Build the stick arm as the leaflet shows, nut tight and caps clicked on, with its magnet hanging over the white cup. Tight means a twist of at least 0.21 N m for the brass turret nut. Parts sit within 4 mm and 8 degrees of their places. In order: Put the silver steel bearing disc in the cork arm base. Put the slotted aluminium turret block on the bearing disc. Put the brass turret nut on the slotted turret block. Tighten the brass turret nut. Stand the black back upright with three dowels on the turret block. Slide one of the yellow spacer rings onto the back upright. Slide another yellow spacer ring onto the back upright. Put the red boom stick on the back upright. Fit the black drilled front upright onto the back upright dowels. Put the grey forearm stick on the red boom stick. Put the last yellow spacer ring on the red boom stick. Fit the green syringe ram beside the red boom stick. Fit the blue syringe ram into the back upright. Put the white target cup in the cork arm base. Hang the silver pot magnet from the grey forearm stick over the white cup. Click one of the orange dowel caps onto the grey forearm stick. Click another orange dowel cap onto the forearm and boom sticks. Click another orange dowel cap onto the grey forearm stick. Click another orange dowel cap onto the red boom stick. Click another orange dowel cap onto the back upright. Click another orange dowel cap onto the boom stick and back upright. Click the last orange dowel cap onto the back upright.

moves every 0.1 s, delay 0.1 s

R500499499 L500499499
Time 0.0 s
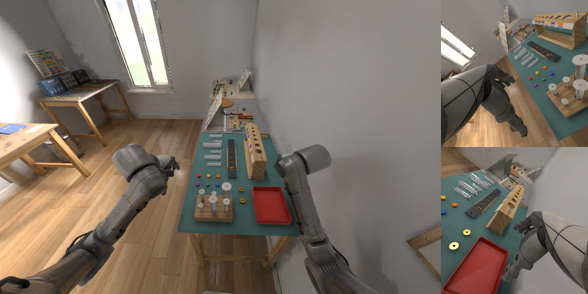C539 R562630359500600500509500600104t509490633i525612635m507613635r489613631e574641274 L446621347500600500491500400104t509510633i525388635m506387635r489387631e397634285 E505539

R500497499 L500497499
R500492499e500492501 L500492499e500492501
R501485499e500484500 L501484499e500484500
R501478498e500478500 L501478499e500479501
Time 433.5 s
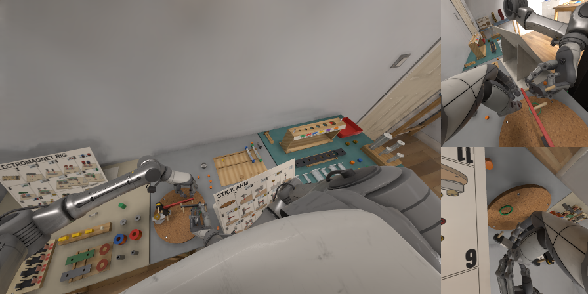C552 R470681303472500596438576482014t516535634i526566635m506566635r489547560e567640301 L457675315508595471404500473010t516463634i525436635m507436635r489435631e372605263 E476552

Rt499525490
Rt499525490
Rt499525490
Rt499525490
Rt499525490 L500499499
Rt499525490
Rt499525490 L500500499
Rt499525490 L500500499
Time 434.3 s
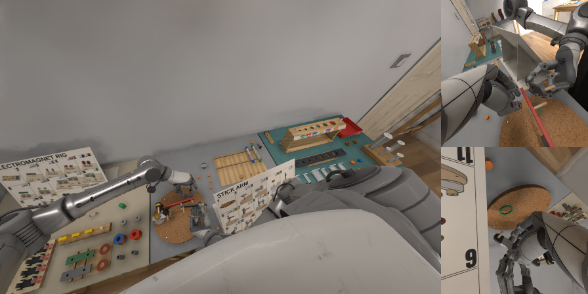C552 R470681303472500596438576482014t516535634i526566635m506566635r489547560e567640301 L457675315508595471404500473010t516463634i525436635m507436635r489435631e372605263 E476552

Rt499525490
Rt499525490i497486495
R500499501500499500500t499525490 L501499499
R500499505t498525490 L502499497
R500499506500499500500t498525491 L502499497
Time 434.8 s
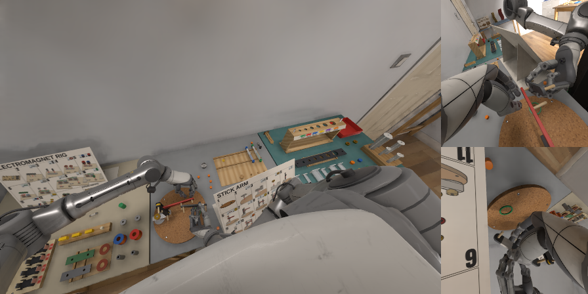C552 R470681303472500596438576482014t516535634i525566635m506566635r489547560e567640301 L457675315508595471404500473010t516463634i525436635m507436635r489435631e372605263 E476552

Rt498525491
R500500501t498525491 L501499498
Rt498525490
R500500500t498526490m500488495
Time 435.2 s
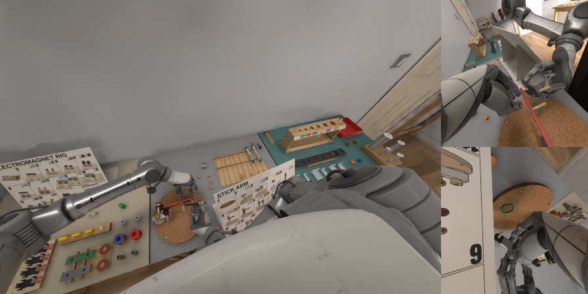C552 R469681305471500596438576481014t516535634i525566635m506565635r489547560e567639303 L458675314508595471404500473010t516463634i525436635m507436635r489435631e372605262 E476552

Rt498526490
R500499500t498526490
Rt498525490
R500498500t498525490
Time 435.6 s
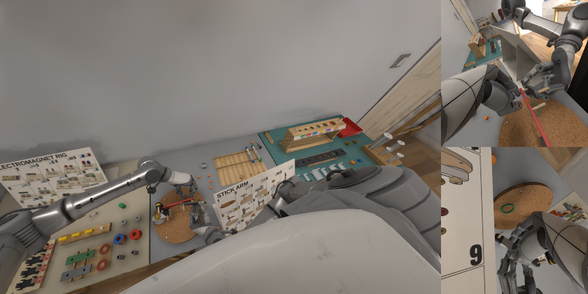C552 R469681306471500596438576481014t516535634i525566635m506565635r489547560e567639303 L458675314508595471404500473010t516463634i525436635m507436635r489435631e372605263 E476552

Rt497525490
Rt497525490
R502499500t497525490
R502500500t497525490
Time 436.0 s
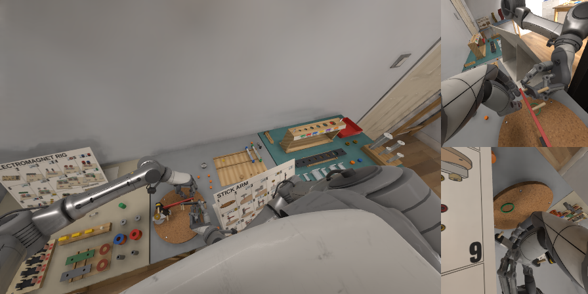C552 R469681306471500596438576481014t516535634i525566635m506565635r489547560e567639303 L458675314508595471404500473010t516463634i525436635m507436635r489435631e372605263 E476552

Rt497525490
R500500499t497525490
R499500500t497525490
Rt497525490
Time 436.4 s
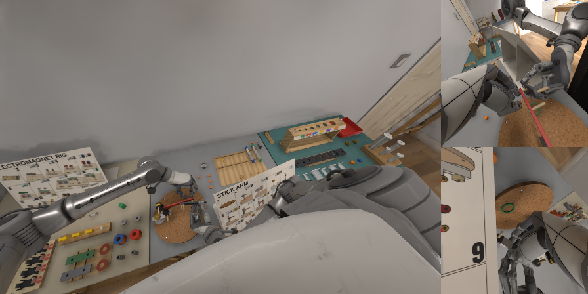C552 R469681306471500596438576481014t516535634i525566635m506565635r489547560e567639303 L458675314508595471404500473010t516463634i525436635m507436635r489435631e372605262 E476552

Rt497525490i499487495
R500499500t496525490
Rt496525490
R500499500t496525490
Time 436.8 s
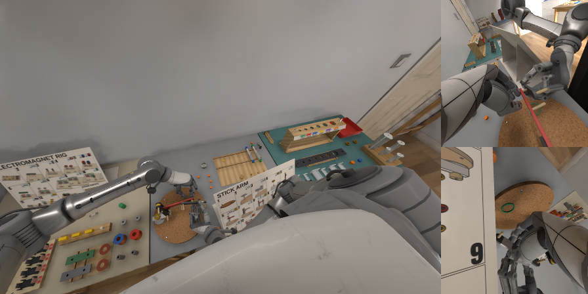C552 R469681306471500596438576481014t516535634i526565635m506565635r489547560e567639303 L458675314508595471404500473010t516463634i525436635m507436635r489435631e372605262 E476552

R500499501t496525491
Rt496526491
Rt496526491
Rt496526490
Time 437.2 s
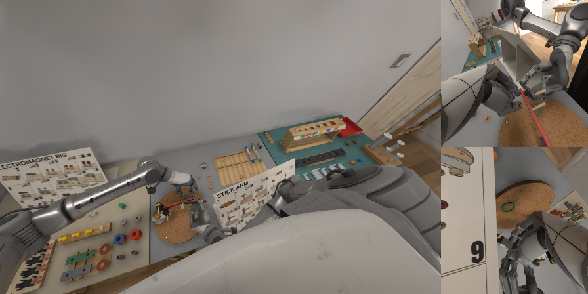C552 R469681307471500596438576481014t516535634i526565635m506565635r489547560e567638304 L458675314508595471404500473010t516463634i525436635m507436635r489435631e372605263 E476552

Rt496526490
Rt496526490
Rt496526490
Rt496526490
Rt496526490
R500499501t496526490
R500499503t496526490
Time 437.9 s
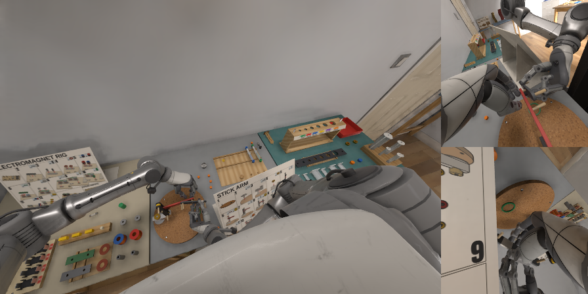C552 R469681307471500596438576481014t516535634i526565635m506565635r489547560e567638304 L458675314508595471404500473010t516463634i525436635m507436635r489435631e372605263 E476552

R499499503t496526490
R499499502t496526490
R499499501t496526490
R500499501t496526490
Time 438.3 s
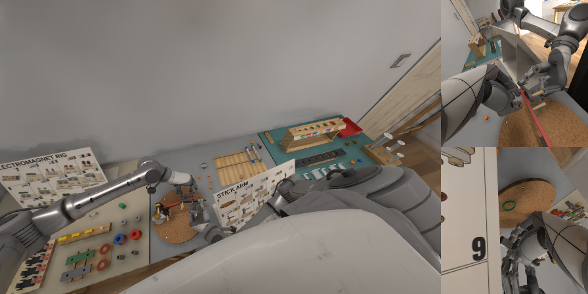C552 R468681308471500596438576481014t516535634i526565635m506565635r489547560e567638304 L458675314508595471404500473010t516463634i525436635m507436635r489435631e372605262 E476552

R500500501t496526490
Rt496526490
Rt496526490
Rt496526490
Rt496526490
Rt496526490
Rt496526490
Rt496526490
Rt497513496i499494498m500494498
R500499499t500501500i500499500m500499500
R499499499t500499500i500501500m500501500
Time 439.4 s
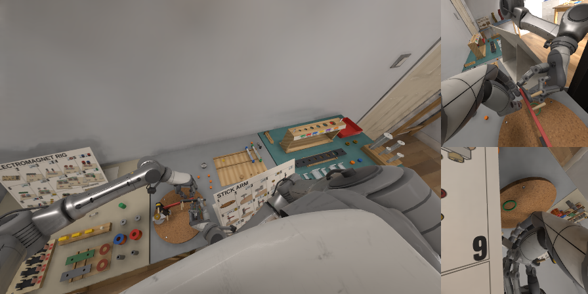C552 R468681309471500596438576481015t516535634i526565635m506566635r489547560e567638305 L458675314508595471404500473010t516463634i525436635m507436635r489435631e372605262 E476552

R498499499
R498499499t500500499i500501500m500501500
R499500498i500501500m500501500
R499500498t499496500i500505500m500505500
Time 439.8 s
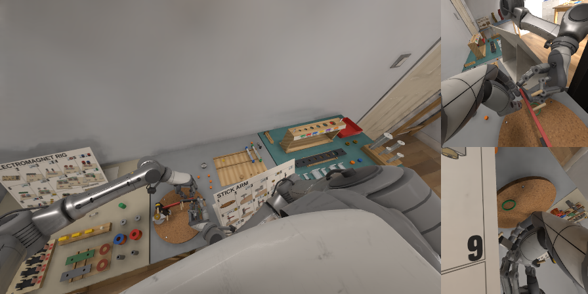C552 R467681309471500596438576481019t516532634i527567635m506567635r489547560e566638304 L458675314508595471404500473010t516463634i525436635m507436635r489435631e372605262 E476552

R499499498t499492500i500510500m500509500r500498505
R498499499t498489500i499512500m500511500r500497507
Rt498489500i499512500m500512500r500497507
R498500499t498490500i499511500m501512500r500499506
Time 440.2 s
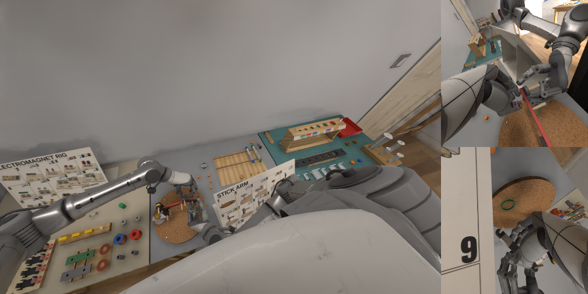C552 R466681309471500596438576481038t514523634i526578635m506577635r489544566e565639304 L458675314508595471404500473010t516463634i525436635m507436635r489435631e372605263 E476552

R498499498t498490500i500511500m501511500
R497499498t498490500i500511500m500511500r500500503
R497499498i500507500
R497500498
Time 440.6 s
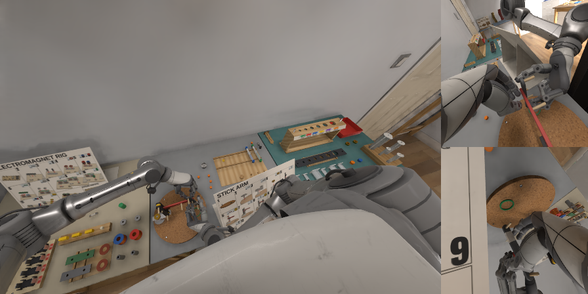C552 R465681308471500596438576481061t512512634i526590635m507589635r489544571e565639304 L458675314508595471404500473010t516463634i525436635m507436635r489435631e372605262 E476552

R497500498
R498500498t500499500
R498499498
R498499498
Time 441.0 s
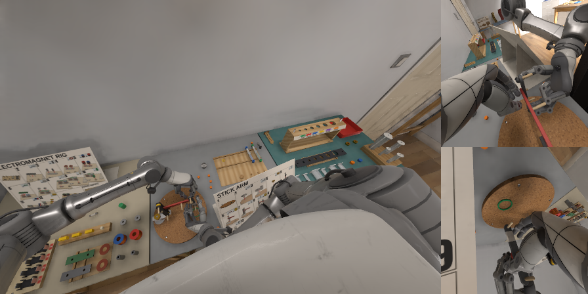C552 R464681308471500596438576481069t512508634i526593635m506593635r489543571e563640303 L458675314508595471404500473010t516463634i525436635m507436635r489435631e372605262 E476552

hold
hold
hold
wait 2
R502499494
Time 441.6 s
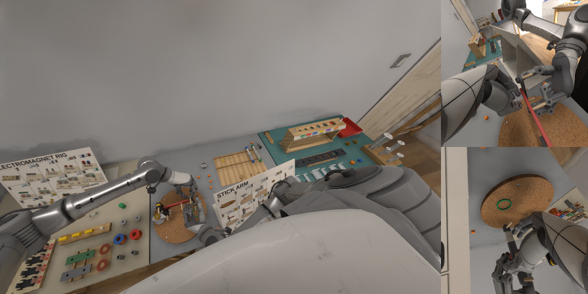C552 R463681307471500596438576481069t512508634i526593635m506593635r489543571e563640303 L458675314508595471404500473010t516463634i525436635m507436635r489435631e372605262 E476552

R503499489
R505499481e499503493
R508500475
R509500471 L500499502
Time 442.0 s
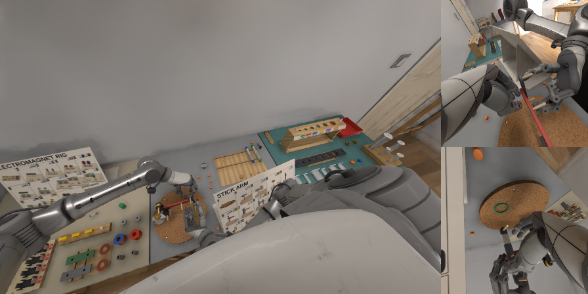C552 R465681300471500596438576481069t512508634i526593635m506594635r489543571e563641299 L458675314508595471404500473010t516463634i525436635m507436635r489435631e372605262 E476552

R509500471 L499499504
R506499481
R502499493
hold
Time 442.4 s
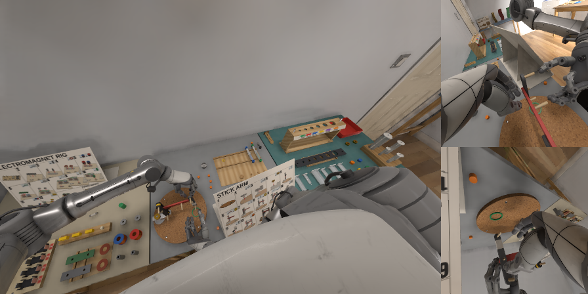C552 R468681293471500596438576481069t512508634i526593635m506594635r489543571e564643294 L457675316508595470404500473010t516463634i525436635m507436635r489435631e372605264 E476552

hold
hold
hold
R505494487498501504500 L502494514500503500500
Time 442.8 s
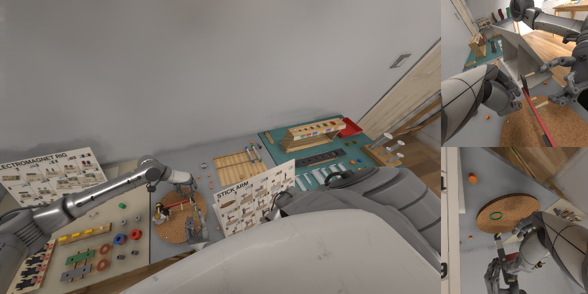C552 R468681293471500596438576481069t512508634i526593635m506594635r489543571e564643294 L457675315508595471404500473010t516463634i525436635m507436635r489435631e372605263 E476552

R508486476495502508500 L504488529501507500500
R508475479493501512500e510499497 L518477529502512499500
R507465488493498516500e513494509 L532467521503516498500
R506460494493496518500e515490517 L539461514502518499500
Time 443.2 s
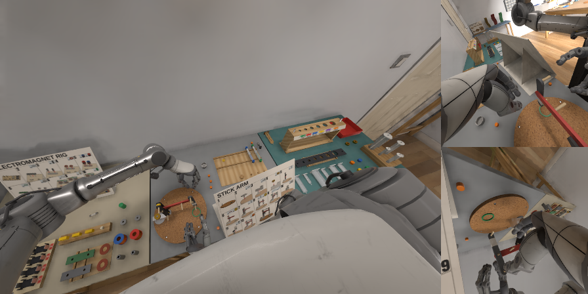C552 R470674285472504596428565476069t512508634i526593635m506594635r489543571e567644291 L462669325506596471401502486010t516463634i525436635m507436635r489435631e378602273 E476552

R506458497494495518500e515489520 L540460509502518500500
R505457499495494517500e514487523 L541460506502518501500
R505456501495494517500e514485525 L540460504501518501500
R509456504494495518500e517482525 L541460504499518502500
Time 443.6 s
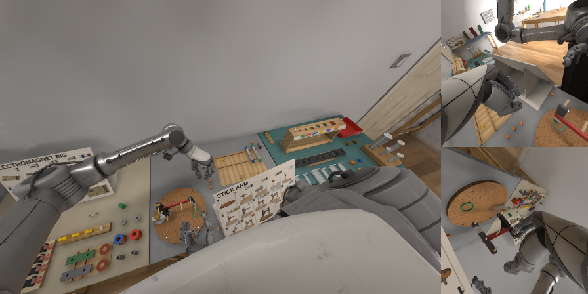C552 R472656284463505593417542464069t512508634i526593635m506594635r489543571e573639298 L479652329498596474401502514010t516463634i525436635m507436635r489435631e389594289 E476552

R514458507494496518500e520480525 L543462503499518502500
R523462511493499518500e527477523 L545464502498516502500
R532466515493502517500e533473520 L545466501498515501500
R539472518492506516500e538470516 L543469500498515501500
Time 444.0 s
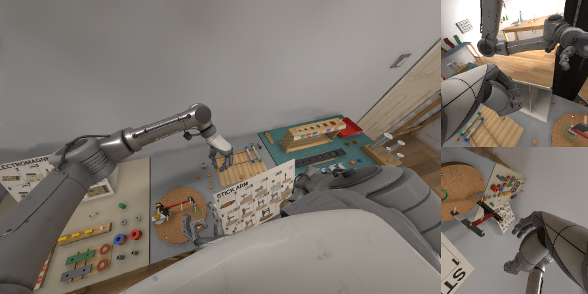C552 R479639287459506591410515458069t512508634i526593635m506594635r489543571e582631307 L497636331489596473408500538010t516463634i525436635m507436635r489435631e409584303 E476552

R543478521492508514500e540467512 L537474500498514501500
R546483522492510512500e541464509 L522484499499509500500
R547487522491511511500e540462506
R546491522491512509500e538461503
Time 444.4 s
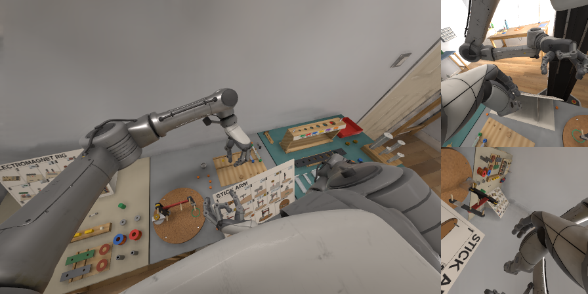C552 R500630298470513594405489471069t512508634i526593635m506594635r489543571e602613313 L509627331483595473415500553010t516463634i525436635m507436635r489435631e427576310 E476552

R547493523491513508500e537458501 L497499498
R549495523491513507500e535455500
R550497523492513506500e532454499
R550499524492514505500e529453497
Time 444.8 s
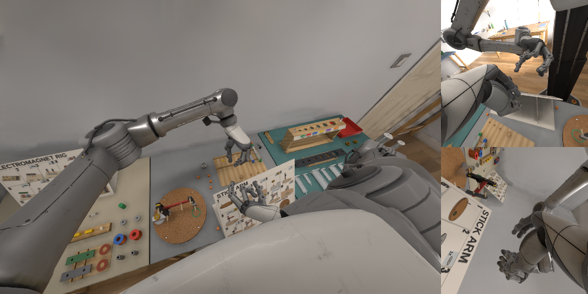C552 R522628308484524596403476490069t512508634i526593635m506594635r489543571e618594313 L509627331484595473415500553010t516463634i525436635m507436635r489435631e427576310 E476552

R549499524491514505500e525451496
R548500523491514505500e522450495
R548501523491514504500e519449494
R548501524490514504500e515448493
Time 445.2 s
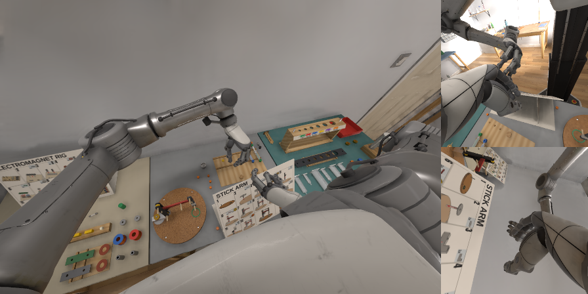C552 R541629317499535593405470510069t512508634i526593635m506594635r489543571e625579311 L509627331484595473415500553010t516463634i525436635m507436635r489435631e427577310 E476552

R549500524490515505500
R549500524489515505500
R549500524489515505500
R548499524488515505500
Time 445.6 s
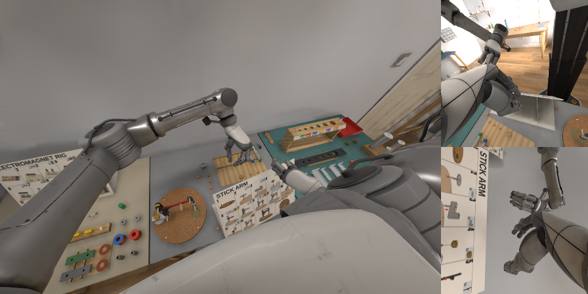C552 R562630328514551585412466534069t512508634i526593635m506594635r489543571e632556307 L509627331484595473415500553010t516463634i525436635m507436635r489435631e427576310 E476552

R545498523488514506500
R541497522488513506500
R539497521487513506500
R535495519486513506500
